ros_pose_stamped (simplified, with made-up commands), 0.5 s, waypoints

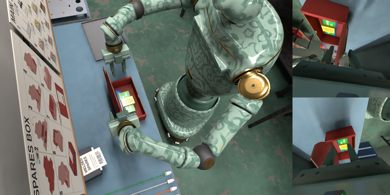R 523 -55 125, -2 42 -91, -100 -5 0, 37. L 580 137 143, 3 -74 -67, 100 5 -1, 46. Base. Camera 649 414 993, -22 -34 -92, -94 31 11
right_pose: {position: {x: 0.5226, y: -0.0549, z: 0.1245}, orientation: {x: -0.707, y: 0.675, z: 0.156, w: 0.147}}
right_gripper: {position: 0.0375}
left_pose: {position: {x: 0.5799, y: 0.1365, z: 0.1433}, orientation: {x: 0.628, y: 0.666, z: -0.281, w: 0.289}}
left_gripper: {position: 0.0461}
base: {forward: 0.0000, left: 0.0000, turn_left: 0.000}

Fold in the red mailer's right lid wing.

right_pose: {position: {x: 0.5764, y: -0.1200, z: 0.1466}, orientation: {x: -0.648, y: 0.656, z: 0.277, w: 0.271}}
right_gripper: {position: 0.0185}
left_pose: {position: {x: 0.5798, y: 0.1355, z: 0.1428}, orientation: {x: 0.628, y: 0.666, z: -0.280, w: 0.289}}
left_gripper: {position: 0.0000}
base: {forward: 0.0000, left: -0.0001, turn_left: 0.000}
